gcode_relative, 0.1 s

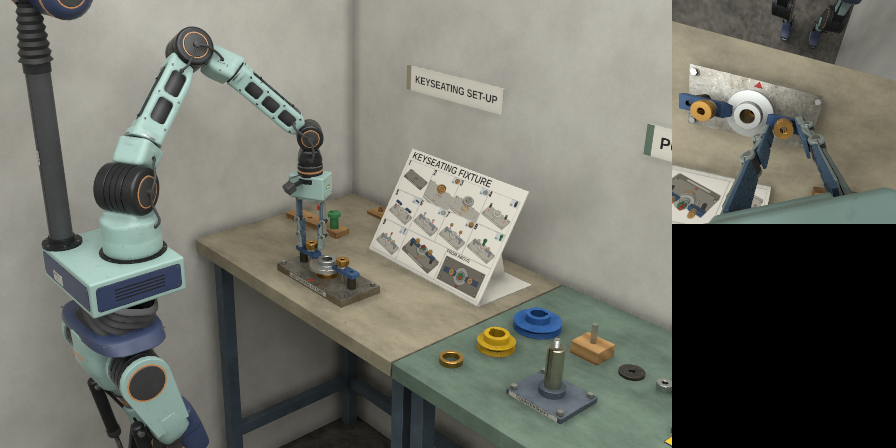R 507 -26 94, 0 0 -100, -48 88 0, 41. Base. Camera -692 -1642 988, 57 72 -39, 78 -62 -1

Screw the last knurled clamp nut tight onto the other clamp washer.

G91 G1 X0.0 Y-0.2 Z-0.7 A0.0 B0.0 C9.9 S40.6
